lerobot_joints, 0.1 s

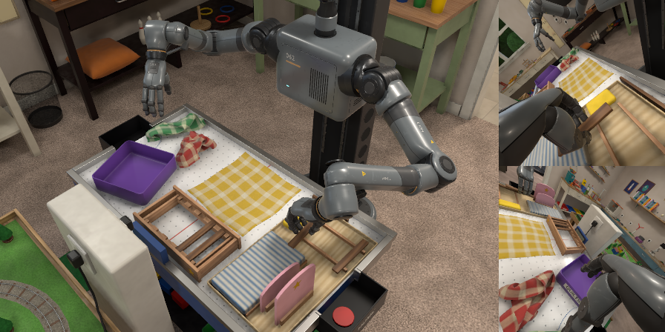R joints -3 64 27 132 86 -87 0, 451 -338 194, -1 1 -100, 83 56 0, 96, tips 17 -13 122, 29 106 123, 6 107 125, -18 107 121. L joints 15 60 -1 112 101 -95 -57, 471 289 86, 0 0 -100, 3 100 0, 16, tips 17 -31 123, 25 -64 124, 6 -63 124, -14 -61 121. Torso joints 512. Base. Camera 1115 752 1070, -50 -52 -69, -70 72 -4
{"right_j1.pos": -2.7, "right_j2.pos": 64.5, "right_j3.pos": 26.7, "right_j4.pos": 132.0, "right_j5.pos": 85.9, "right_j6.pos": -87.1, "right_j7.pos": -0.4, "right_grip.pos": 100, "right_thumb_x.pos": 16.9, "right_thumb_y.pos": -12.8, "right_thumb_z.pos": 121.9, "right_index_x.pos": 29.1, "right_index_y.pos": 106.0, "right_index_z.pos": 123.5, "right_middle_x.pos": 5.6, "right_middle_y.pos": 107.0, "right_middle_z.pos": 124.6, "right_ring_x.pos": -18.0, "right_ring_y.pos": 106.9, "right_ring_z.pos": 121.1, "left_j1.pos": 15.3, "left_j2.pos": 60.1, "left_j3.pos": -1.0, "left_j4.pos": 112.5, "left_j5.pos": 100.9, "left_j6.pos": -95.3, "left_j7.pos": -56.9, "left_grip.pos": 16, "left_thumb_x.pos": 16.7, "left_thumb_y.pos": -31.3, "left_thumb_z.pos": 122.9, "left_index_x.pos": 25.0, "left_index_y.pos": -63.7, "left_index_z.pos": 124.2, "left_middle_x.pos": 5.6, "left_middle_y.pos": -63.3, "left_middle_z.pos": 124.2, "left_ring_x.pos": -13.8, "left_ring_y.pos": -61.0, "left_ring_z.pos": 121.1, "t1.pos": 511.5, "forward.pos": 0.0, "left.pos": 0.0, "turn_left.pos": 0.0}

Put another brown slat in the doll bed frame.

{"right_j1.pos": -2.7, "right_j2.pos": 64.4, "right_j3.pos": 26.8, "right_j4.pos": 131.9, "right_j5.pos": 86.0, "right_j6.pos": -87.1, "right_j7.pos": -0.5, "right_grip.pos": 100, "right_thumb_x.pos": 16.8, "right_thumb_y.pos": -12.7, "right_thumb_z.pos": 121.9, "right_index_x.pos": 29.1, "right_index_y.pos": 105.9, "right_index_z.pos": 123.5, "right_middle_x.pos": 5.6, "right_middle_y.pos": 107.0, "right_middle_z.pos": 124.6, "right_ring_x.pos": -18.0, "right_ring_y.pos": 106.8, "right_ring_z.pos": 121.1, "left_j1.pos": 22.7, "left_j2.pos": 56.6, "left_j3.pos": -7.9, "left_j4.pos": 110.6, "left_j5.pos": 97.6, "left_j6.pos": -93.6, "left_j7.pos": -53.3, "left_grip.pos": 1, "left_thumb_x.pos": 17.8, "left_thumb_y.pos": -41.7, "left_thumb_z.pos": 119.9, "left_index_x.pos": 25.0, "left_index_y.pos": -57.8, "left_index_z.pos": 122.5, "left_middle_x.pos": 5.6, "left_middle_y.pos": -60.9, "left_middle_z.pos": 123.1, "left_ring_x.pos": -13.8, "left_ring_y.pos": -59.0, "left_ring_z.pos": 120.3, "t1.pos": 511.6, "forward.pos": 0.0, "left.pos": 0.0, "turn_left.pos": 0.0}
